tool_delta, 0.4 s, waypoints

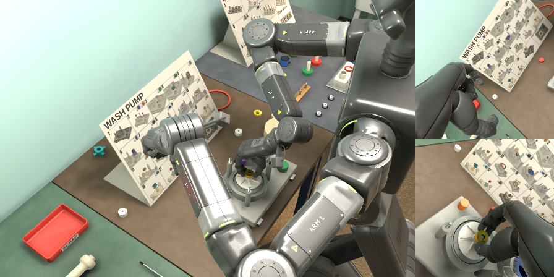R 129 1002 818, 1 100 -1, -94 1 35, 19, tips 14 29 125, 23 64 125, 5 62 125, -10 42 56, -22 42 51. L -84 784 675, -1 100 1, 49 1 -87, 41, tips 15 -8 117, 15 -85 118, 6 -43 74, -10 -40 66, -21 -39 59. Base. Camera 1927, 0 72 69, 100 -1 0

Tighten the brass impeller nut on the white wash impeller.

R501499500499499578485t502503500i500499500m500500500r500500500l500500500 L500501500500500500501t500500500i500499500m500499499l500500500 B500500500
